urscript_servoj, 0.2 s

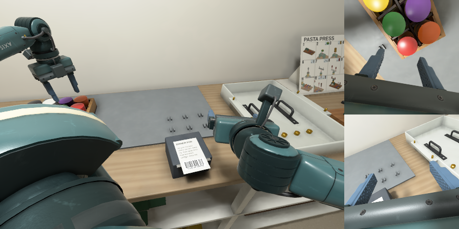R joints 88 4 -92 115 -161 78 -95, 426 167 194, 76 53 -37, 57 -82 1, 103. L joints 78 118 -72 86 -85 98 -111, 168 682 156, 1 -1 -100, 98 18 1, 65. Torso joints 315. Base. Head 45 39. Camera 90 60 455, 55 55 -63, 70 -71 0
servoj([1.5310, 0.0634, -1.6040, 2.0147, -2.8026, 1.3559, -1.6567]) # right
rq_move(16) # right
servoj([1.3697, 2.0638, -1.2648, 1.4940, -1.4767, 1.7025, -1.9342]) # left
rq_move(104) # left
set_torso([0.315])
set_base([0.000, 0.000, 0.0000])
set_head([0.7788, 0.6794])

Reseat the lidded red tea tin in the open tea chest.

rq_move(1) # right
servoj([1.3780, 2.1635, -1.2180, 1.6160, -1.5002, 1.7153, -2.0389]) # left
rq_move(21) # left
